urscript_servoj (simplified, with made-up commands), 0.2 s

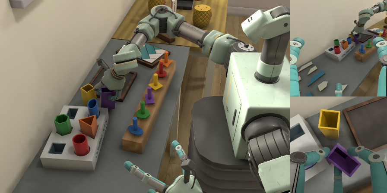R joints 100 43 -104 113 -151 109 12, 553 -271 115, 42 -31 -86, -86 -45 -25, 39, tips 0 -28 145, 25 15 146, -23 12 145. L joints -32 64 57 143 -75 48 -102, 344 262 301, 63 -77 -14, -69 -63 35, 142, tips 0 82 147, 71 -41 147, -71 -41 147. Torso joints 401. Base. Camera 332 760 943, 4 -77 -64, -100 -4 -2
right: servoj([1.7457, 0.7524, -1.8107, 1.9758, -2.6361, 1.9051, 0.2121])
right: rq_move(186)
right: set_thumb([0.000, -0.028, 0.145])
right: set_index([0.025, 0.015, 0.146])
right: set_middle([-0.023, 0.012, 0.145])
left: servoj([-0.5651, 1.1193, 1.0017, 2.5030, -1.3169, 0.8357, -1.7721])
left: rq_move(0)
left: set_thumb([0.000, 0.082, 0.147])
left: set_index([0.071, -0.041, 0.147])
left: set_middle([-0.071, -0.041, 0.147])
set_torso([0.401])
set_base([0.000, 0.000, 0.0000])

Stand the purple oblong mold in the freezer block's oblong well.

right: servoj([1.8490, 0.8042, -1.7732, 1.9943, -2.5165, 1.8642, 0.0020])
right: rq_move(214)
right: set_thumb([0.000, -0.017, 0.141])
right: set_index([0.009, 0.005, 0.139])
right: set_middle([-0.009, 0.006, 0.140])
left: servoj([-0.5653, 1.1183, 1.0029, 2.5036, -1.3169, 0.8366, -1.7722])
